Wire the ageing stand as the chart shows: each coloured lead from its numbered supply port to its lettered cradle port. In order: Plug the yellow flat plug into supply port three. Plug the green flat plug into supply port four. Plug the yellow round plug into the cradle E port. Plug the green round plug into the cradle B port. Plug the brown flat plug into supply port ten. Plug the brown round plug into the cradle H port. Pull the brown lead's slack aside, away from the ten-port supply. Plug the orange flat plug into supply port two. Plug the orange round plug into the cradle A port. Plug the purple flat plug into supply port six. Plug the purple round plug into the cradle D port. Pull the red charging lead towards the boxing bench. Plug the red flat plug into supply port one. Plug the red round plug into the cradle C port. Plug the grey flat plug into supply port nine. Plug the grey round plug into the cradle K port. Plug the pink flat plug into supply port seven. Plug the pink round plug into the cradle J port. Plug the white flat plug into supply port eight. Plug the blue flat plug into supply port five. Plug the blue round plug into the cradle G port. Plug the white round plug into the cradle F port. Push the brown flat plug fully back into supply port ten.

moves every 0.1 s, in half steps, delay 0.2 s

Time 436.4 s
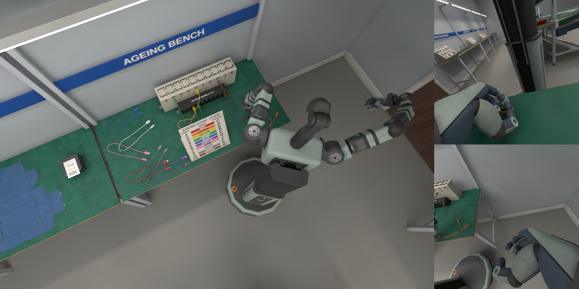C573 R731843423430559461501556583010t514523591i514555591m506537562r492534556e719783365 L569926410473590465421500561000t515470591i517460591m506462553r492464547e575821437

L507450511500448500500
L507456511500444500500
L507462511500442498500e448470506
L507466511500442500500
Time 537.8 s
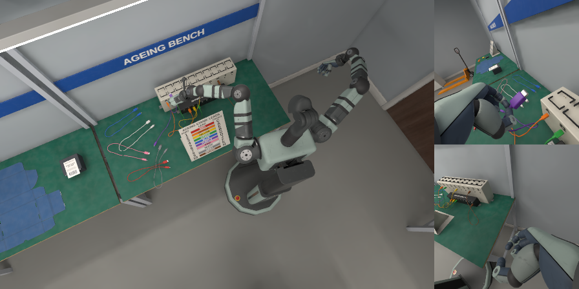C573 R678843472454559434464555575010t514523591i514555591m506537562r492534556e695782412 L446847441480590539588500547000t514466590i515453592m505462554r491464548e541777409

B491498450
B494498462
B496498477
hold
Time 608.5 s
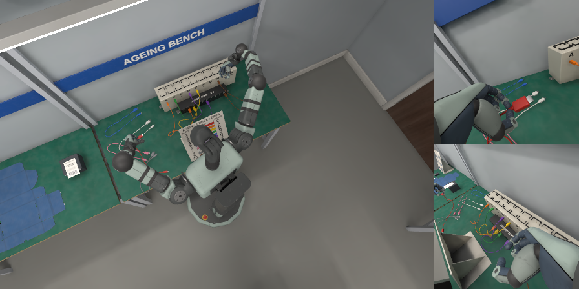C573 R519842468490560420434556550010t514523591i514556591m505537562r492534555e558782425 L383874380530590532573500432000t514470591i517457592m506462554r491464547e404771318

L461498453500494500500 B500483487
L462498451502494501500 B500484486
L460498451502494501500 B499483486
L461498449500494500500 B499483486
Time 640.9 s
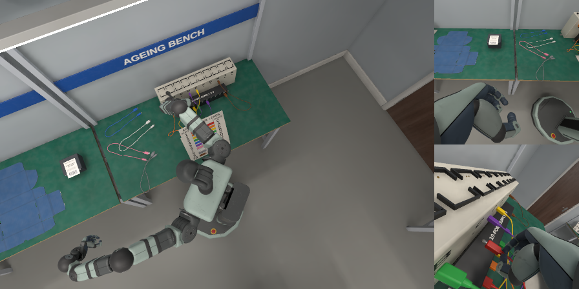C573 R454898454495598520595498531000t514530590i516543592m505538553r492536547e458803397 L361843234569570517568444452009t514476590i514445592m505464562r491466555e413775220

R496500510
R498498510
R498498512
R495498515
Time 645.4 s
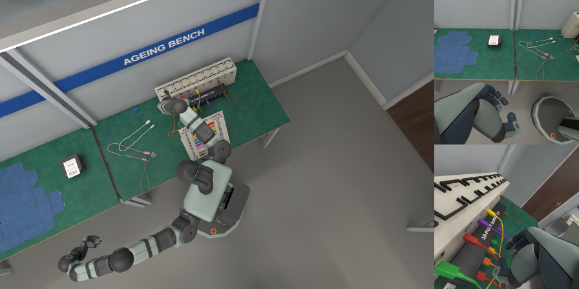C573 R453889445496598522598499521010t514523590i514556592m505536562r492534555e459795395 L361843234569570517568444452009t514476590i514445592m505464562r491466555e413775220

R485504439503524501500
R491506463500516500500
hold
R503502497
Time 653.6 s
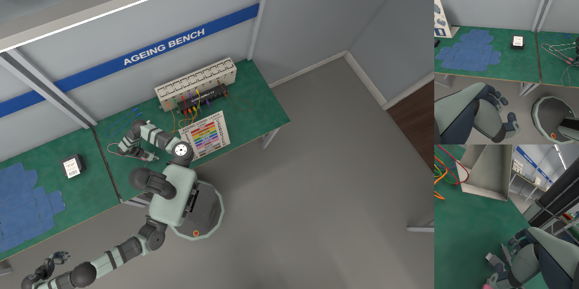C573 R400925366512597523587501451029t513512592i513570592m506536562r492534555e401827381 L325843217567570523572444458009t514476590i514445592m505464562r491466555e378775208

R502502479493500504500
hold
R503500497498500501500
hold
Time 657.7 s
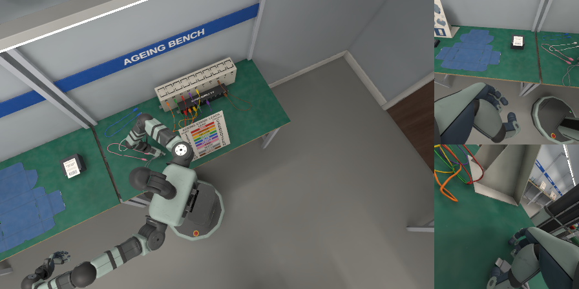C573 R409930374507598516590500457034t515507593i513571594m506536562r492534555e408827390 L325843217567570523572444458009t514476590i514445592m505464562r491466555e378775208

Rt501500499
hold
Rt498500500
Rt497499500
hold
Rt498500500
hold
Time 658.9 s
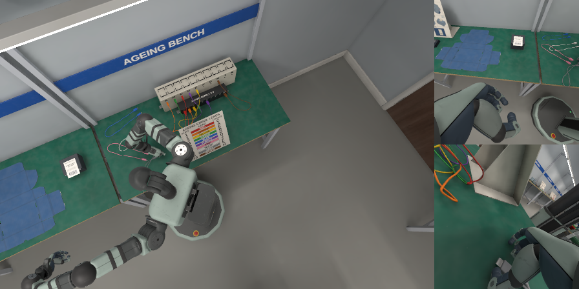C573 R409930374507598516590500457034t513507593i513571594m506536562r492534555e408827390 L325843217567570523572444458009t514476590i514445592m505464562r491466555e378775208

R476466478505506496500t500506498i500495498
R473472473507508496500t500509498i500492498
R470480472507508496500t501511499i501490500
R473488475505506496500t501510499i501489500
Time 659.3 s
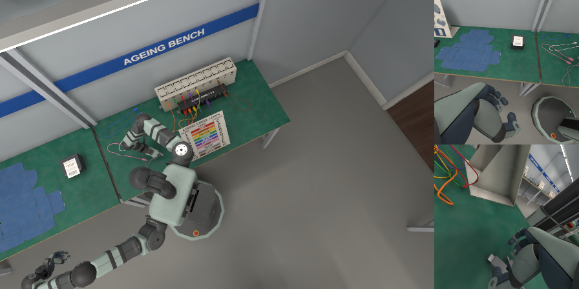C573 R406924371509598518589500455031t513509592i513569592m506536562r492534555e406824388 L325843217567570523572444459009t514476590i514445592m505464562r491466555e378775208

R484494484t500503500i500499500
Rt500503499i501497498m500500498r500500498
Rt499495500i500497500m499500500r500500501
Rt500499500m500500501r500500501
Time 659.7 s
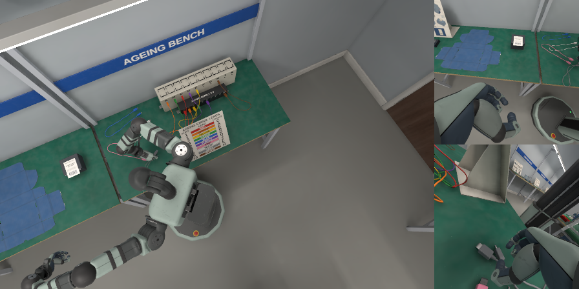C573 R400921366513597522587500451015t514520590i514559592m506536562r492534555e402823382 L325843217567570523572444458009t514476590i514445592m505464562r491466555e378775208

Rt501502500r500500501
Rt501504500
Rt501504500i500499500
Rt500502500i501496499m500500499
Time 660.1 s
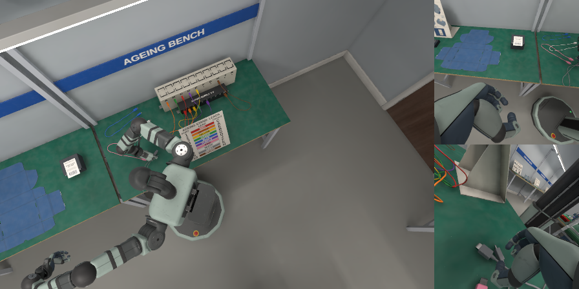C573 R400921366512597521587500451014t514520590i514556592m505536562r492534556e402823382 L325843217567570523572444458009t514476590i514445592m505464562r491466555e378775208

Rt500499500i500499500m499500500
Rt500501500
hold
Rt500502500i500501500
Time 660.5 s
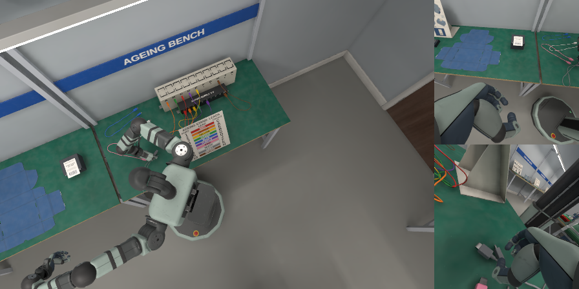C573 R400921366512597521587500451011t514522590i515554591m505536562r492534556e402823382 L325843217567570523572444458009t514476590i514445592m505464562r491466555e378775208

hold
Rt500499500i500502500
R508506512493500504500t500497500i500503500
R516514524484498509500
R523522533481498512500
R524530534481498512500i499501500m501500500
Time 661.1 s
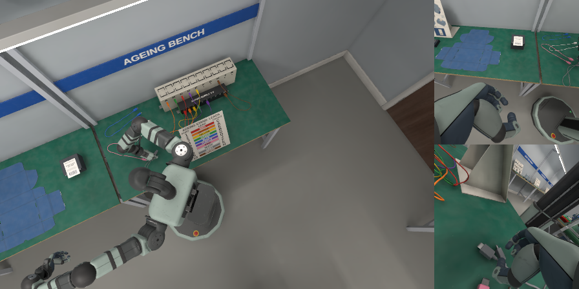C573 R401923368509598516588499452013t514521590i515557592m505536562r492534556e405823386 L325843217567570523572444458009t514476590i514445592m505464562r491466555e378775208

R519532526486500509500
R511528513493500504500
R506516504
R502504499
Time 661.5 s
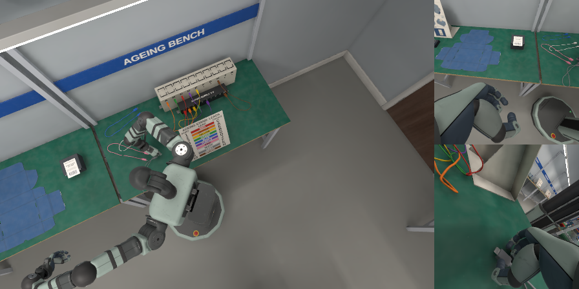C573 R405930374503600505588500452014t514521591i514558592m505536562r492534556e410826392 L325843217567570523572444459009t514476590i514445592m505464562r491466555e378775208

hold
hold
Rt500501500i500499500
Rt500505500i500495500
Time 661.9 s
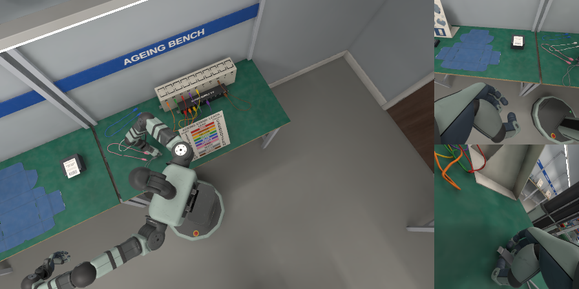C573 R405930373503600505588500452014t514521591i514558592m506536562r492534556e410827392 L325843217567570523572444458009t514476590i514445592m505464562r491466555e378775208

hold
Ri500495500
Ri500495500
Ri501495500
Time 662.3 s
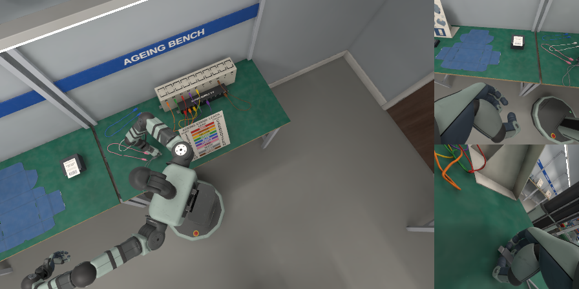C573 R405930373503600505588500452008t514524591i515554592m506536562r492534556e410827392 L325843217567570523572444458009t514476590i514445592m505464562r491466555e378775208

Rt500498499i500499499
Rt500501499i500497498m500500499r500500499
Rt501505498i501496497m500500497r500500497
Rt501506498
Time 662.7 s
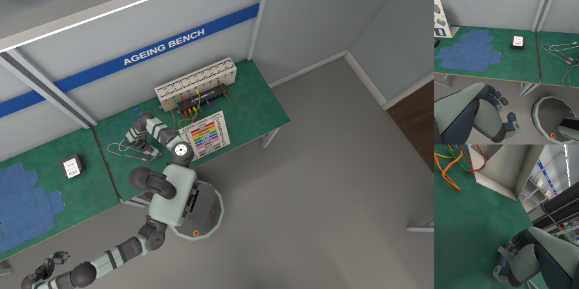C573 R405930373503600505588500452007t514524590i515551592m506536562r492534555e410827392 L325843217567570523572444458009t514476590i514445592m505464562r491466555e378775208

Rt501507498i501494498m500500497
Rm500500497r500500498
Rr500500498
Rm500500497r500500498
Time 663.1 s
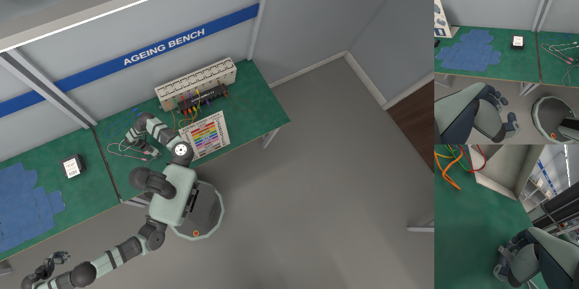C573 R405930373503600505588500452006t515525590i515551591m506536559r492534553e410827392 L325843217567570523572444458009t514476590i514445592m505464562r491466555e378775208

Rr500500498
hold
Rm500500498r500500498
hold
R501494510500490500500
R499488523502478499500m500501498r500501499
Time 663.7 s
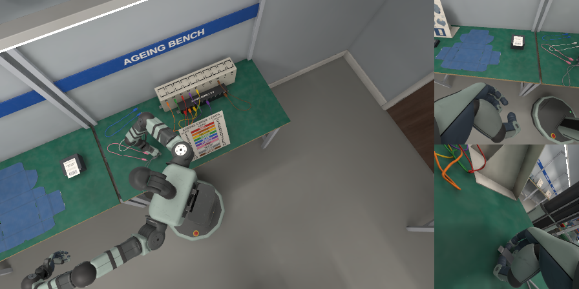C573 R405930373503600505588500452005t515525590i515551592m506537555r492534549e410827392 L325843217567570523572444458009t514476590i514445592m505464562r491466555e378775208

R498490532506464498500
R498494534508450498500
R498498534508442499500
R499500536508442499500i501493497r500501499
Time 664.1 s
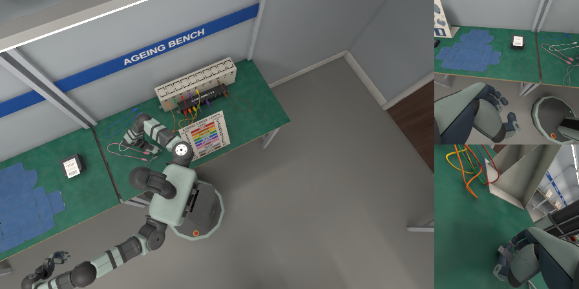C573 R404929380502600509597500478006t515525590i515551592m506538553r492535548e405824387 L325843217567570523572444459009t514476590i514445592m505464562r491466555e378775208

R499506536508454499500
R500510532504470501500
R500508521503484501500
hold
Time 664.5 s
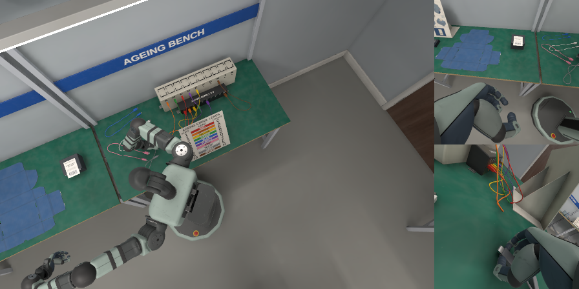C573 R402930387498599514599500513006t515525591i515551592m506538553r492536547e401823381 L325843217567570523572444458009t514476590i514445592m505464562r491466555e378775208

hold
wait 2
Rt500505497i501495497r500501500
Rt500502499i500498499
Rt500499500i500501500r500499500
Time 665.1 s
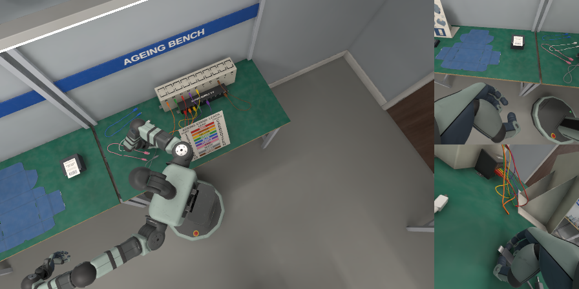C573 R402930388498599514599500515006t515525591i515551592m506538553r492536547e401823381 L325843217567570523572444458009t514476590i514445592m505464562r491466555e378775208

Rr500499500
Rt500499500i500501500
Rt500499500i500501500
Rt500497501i500502500
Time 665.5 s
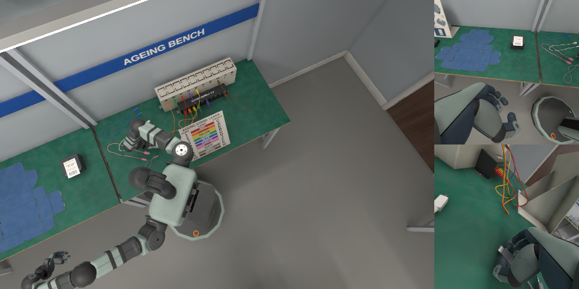C573 R402930388498599514599500515008t515524591i515552592m506538553r492535547e401823381 L325843217567570523572444458009t514476590i514445592m505464562r491466555e378775208

Rt499495500i499506499m500500502r500500502
Rm500500505r500499504
Rt500499499m500499507r500499505
Rt500501500i500501500m500499506r500499505
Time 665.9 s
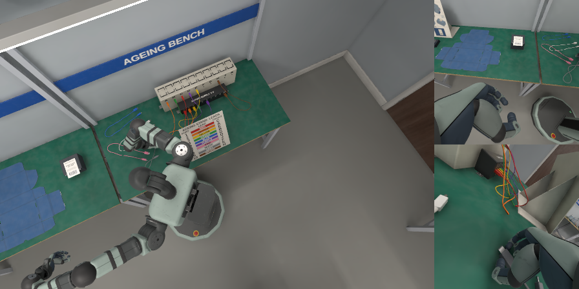C573 R402930388498599514599500515013t514520591i514556592m506537554r492535548e401823381 L325843217567570523572444458009t514476590i514445592m505464562r491466555e378775208

R504488494502500499500m500500505r500499504
R506474486504500501500r500500503
R507470477507500502500r500500502
R509474470511500501500t500501500i500499500
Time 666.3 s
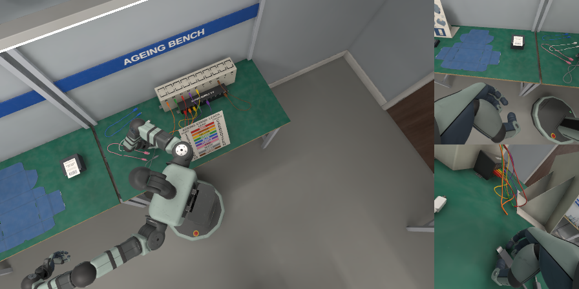C573 R403929387498599516599500515014t514520591i514558591m506537561r492534554e401823381 L325843217567570523572444459009t514476590i514445592m505464562r491466555e378775208

R510482465511500501500
R509488468509500501500t500503499i500497499r500500499
R507494481t500502500i500498500r500500501
Rt500501500r499500500
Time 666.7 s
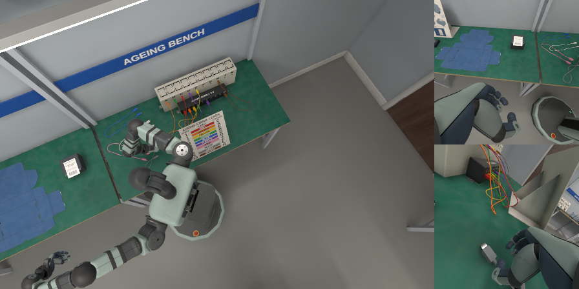C573 R404924381497597523599500515013t514521591i514557591m506537562r492534555e399819379 L325843217567570523572444458009t514476590i514445592m505464562r491466555e378775208

Rt500499500r500500501
hold
hold
Rt500501500i500499500
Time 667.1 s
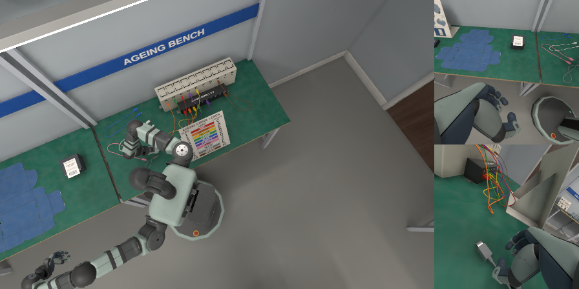C573 R404923379496597524599500515011t514522590i514556591m506537562r491534556e398819377 L325843217567570523572444459009t514476590i514445592m505464562r491466555e378775208

Rt501504499i501497499m500500499r500500499
Rt501506498i501494498m500500497r500500497
Rt500501500i500501500m500500501r500500499
Rr500500501
Rt500497501
hold
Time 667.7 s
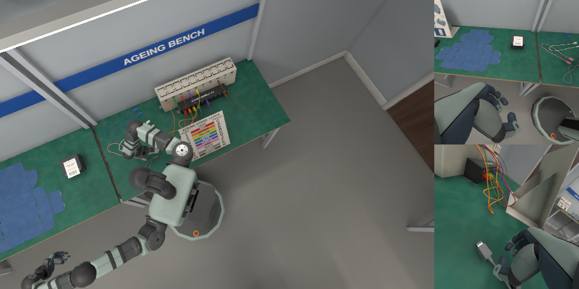C573 R404923379497597524599500515007t515526590i515553591m506537561r492534554e398819377 L325843217567570523572444458009t514476590i514445592m505464562r491466555e378775208

hold
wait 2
R498512507500520500500
R493526511502538499500t500503499i500497499m500500499r500500499
R495534510500532500500t500501500i500499500m499500500r500500499
